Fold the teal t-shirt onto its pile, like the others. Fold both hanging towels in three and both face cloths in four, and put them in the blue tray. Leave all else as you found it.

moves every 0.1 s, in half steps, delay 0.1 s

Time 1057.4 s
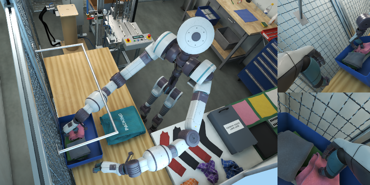C556 R435903401507600503407507463036t521529654i530586654m506586655e518848507 L501849323466594500594534500051t521477653i530406654m506407654e644810371

hold
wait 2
Rt500494500i500504500m500504500
R502502500t500490500i500507500m500507500
R504502502t500485500i500510500m500510500
R506504502t501486500i500507500
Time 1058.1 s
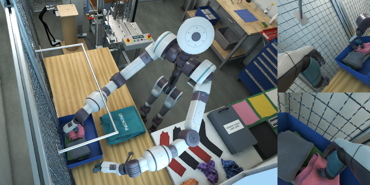C556 R435903401507600503407508463045t521525653i530591654m506591655e518848506 L501849323466594500594534500051t521477653i530406654m506407654e644810371

Rt501488500m500505500
R504502502
R504502502t500495500m500502500
R504502502t500498500
Rt499500500m500499500
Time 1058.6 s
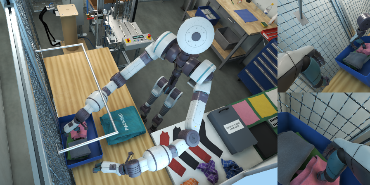C556 R436904402507600503407508463062t522514653i530596654m506597655e518849507 L501849323466594500594534500051t521477653i530406654m506407654e644810371

R502502500t500501500m500499500
Rt500501500
Rt500502500
Rt500502500
Rt500503501
hold
Rt500504500i500497500m500496500
R502502502500500502500t500505500i500495500m500495500
R504502502500500504500t500506500m500495500
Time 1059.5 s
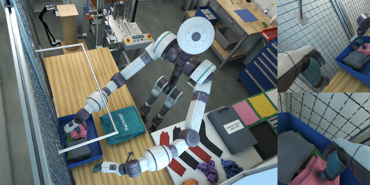C556 R437903402507600503407508463056t521518653i530595654m506594655e518849508 L501849323466594500594534500051t521477653i530406654m506407654e644810371

R504502502498500506500t500505500i500497500
R504500502498500506500t500505500
R504500502498500506500t500505499i500497500m500498500
R504500502498500506500t500502500i500499500m499500500
R504500502498500506500t500503500i500499500m500499500
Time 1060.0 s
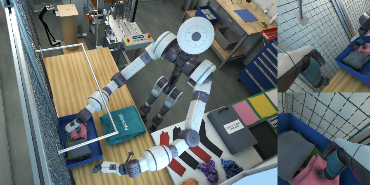C556 R438903402503600501407503463046t521524653i530590654m506590655e519852510 L501849323466594500594534500051t521477653i530406654m506407654e644810371

R504500504498500506500t500502500i500501500m500501500
R502500502498500506500
R502502502
hold
hold
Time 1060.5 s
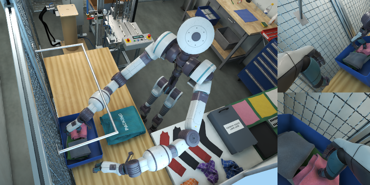C556 R439902403499600500407499463044t522526653i530590654m506591655e520854513 L501849323466594500594534500051t521477653i530406654m506407654e644810371

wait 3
R498502500500500498500
R498504500500500496500t499500500
R496504500502500494500
R498504500502500494500
R498502500502498496500t499499500
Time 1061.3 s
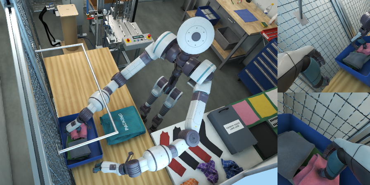C556 R439903403502600501407503463044t521526653i530590654m506591655e520853512 L501849323466594500594534500051t521477653i530406654m506407654e644810371

R498504500502498496500
R496504500502500494500
R496504500502500494500
R498504500502500494500
R498504500502500496500
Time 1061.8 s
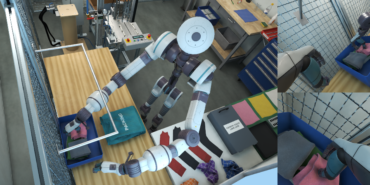C556 R438903402508600503408508463045t521525653i530590654m506591655e519851509 L501849323466594500594534500051t521477653i530406654m506407654e644810371

hold
hold
R500502500500500500500
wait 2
R500502500500500500500
R500502500500500498500
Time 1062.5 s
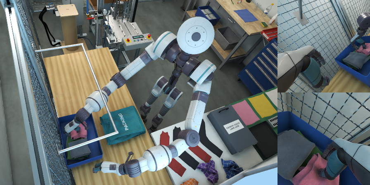C556 R438904403510599504408511463045t521525653i530590654m506591655e519850508 L501849323466594500594534500051t521477653i530406654m506407654e644810371

R500502500502500496500
R500504500502500494500
R500504500502500494500
R498504500504500494500
R498504498504500494500
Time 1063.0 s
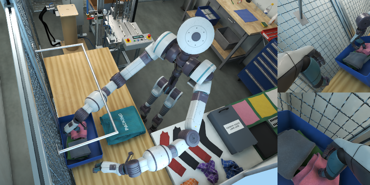C556 R438904403515599505408516464044t521526653i530590654m506591655e518848506 L501849323466594500594534500051t521477653i530406654m506407654e644810371

hold
R500504502500500498500t500498501
R500502502
hold
hold
